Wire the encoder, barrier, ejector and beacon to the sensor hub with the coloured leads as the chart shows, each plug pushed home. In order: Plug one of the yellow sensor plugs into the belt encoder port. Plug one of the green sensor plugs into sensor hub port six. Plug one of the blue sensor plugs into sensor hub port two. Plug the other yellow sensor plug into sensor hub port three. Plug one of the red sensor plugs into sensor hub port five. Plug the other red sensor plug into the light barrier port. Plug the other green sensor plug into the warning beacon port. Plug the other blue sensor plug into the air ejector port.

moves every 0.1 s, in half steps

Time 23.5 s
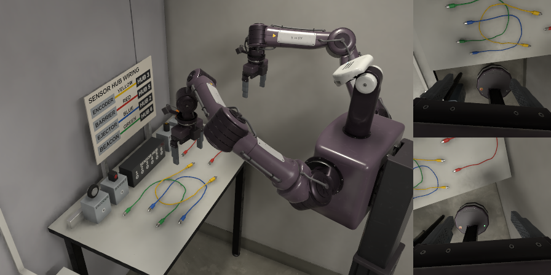C535 R547697617500600500565500576110e616632584 L483713530500600500565500576110e512640461

R504500498 L502498498
R504496498 L502496498
R504488500e490492498 L504488500e498490508
R502476500e492480500 L504476500e498478508
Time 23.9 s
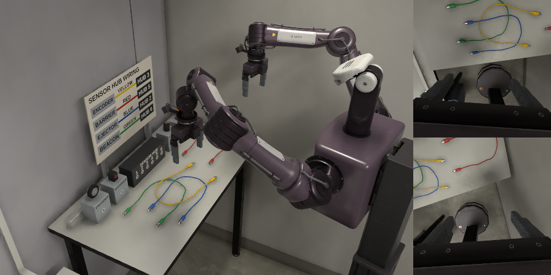C535 R547695617500600500565500576110e616631584 L483711530500600500565500576110e513639461

R504466498e492470500 L504464498e498468508
R504458498e490466498 L502456498e500462508
R504448498e486460493 L502448500e502456510
R502448498e486460493 L502448500e502456510
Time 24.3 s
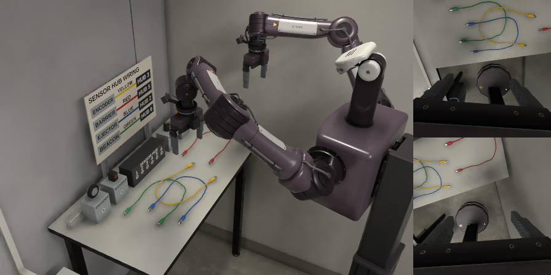C535 R547685617500600500565500576110e616622584 L483701530500600500565500576110e513631461

R502454498e488462496 L504454498e500458510
R502460498e490462498 L504458498e500460508
R504460498e492462498 L502458498e498460508
R504458498e492462500 L502458500e498460508
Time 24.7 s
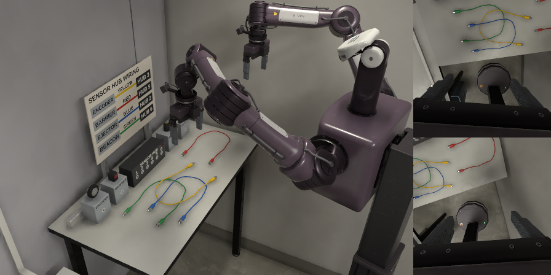C535 R547675617500600500565500576110e616612583 L483691530500600500565500576110e513621461

R504456498e490462500 L504458500e498460508
R504456498e490462498 L504456498e500460508
R504458498e490464498 L504456498e500460508
R504458498e490464498 L504458498e500462510
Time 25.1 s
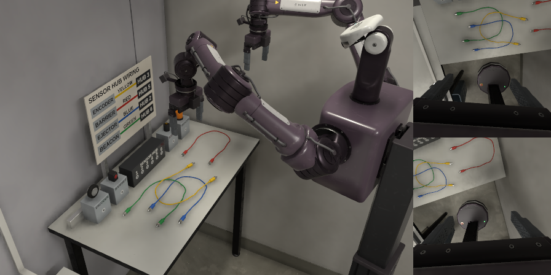C535 R547666617500600500565500576110e616603583 L483682530500600500565500576110e513612461

R502460498e488464498 L502458498e498462510
R502460500e490464500 L502460500e498462508
R504458500e490462498 L504456500e500460508
R504458498e490462498 L504458498e500460508
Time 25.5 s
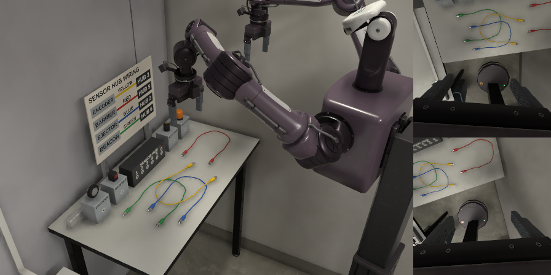C535 R547657617500600500565500576110e616594583 L483673530500600500565500576110e513603461

R504458498e490464498 L504456498e500460508
R504460498e490464500 L502458498e498462510
R504466498e492466504 L502464500e496464508
R504476498e496470508 L504476498e494468506
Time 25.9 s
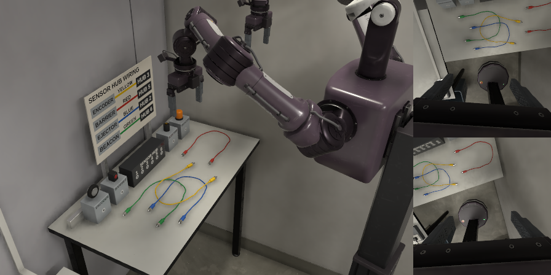C535 R547649617500600500565500576110e616585584 L483665530500600500565500576110e513594461

R504486498 L504486498
hold
hold
hold
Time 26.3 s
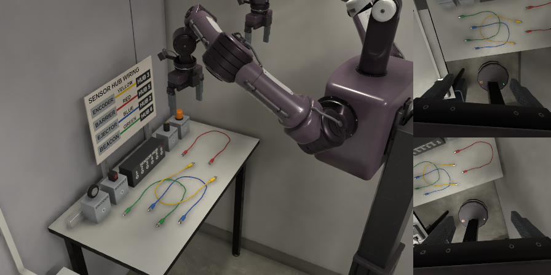C535 R547648617500600500565500576110e616583584 L483664530500600500565500576110e512592461

hold
hold
B501500502
B502500508
B504499518
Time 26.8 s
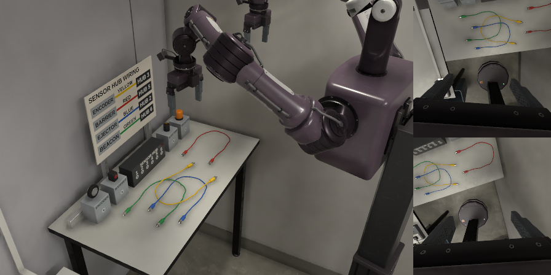C535 R545647616500600500563500577110e615583584 L482663528500600500563500577110e512591460

B507499528
B510499537
B512499544
B514499552
